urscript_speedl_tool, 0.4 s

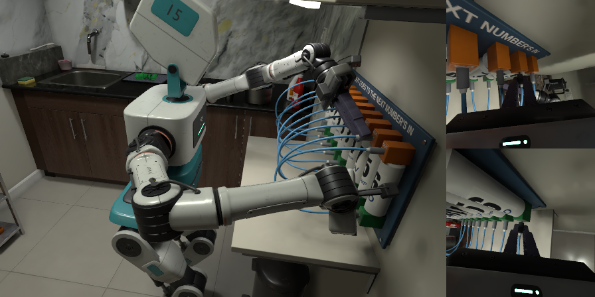R 333 461 523, 50 69 52, -11 65 -75, 13. L 343 277 598, 32 55 -77, -9 -79 -60, 13. Base. Camera 582, 2 48 88, 100 -4 0

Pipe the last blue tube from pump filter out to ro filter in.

speedl(in_tool([0.036, 0.001, 0.014, 0.00, 0.05, 0.01]), a=5) # right
rq_move(255) # right
speedl(in_tool([0.013, 0.005, -0.018, 0.04, 0.00, 0.00]), a=5) # left
rq_move(255) # left
set_base([-0.001, 0.000, -0.001])
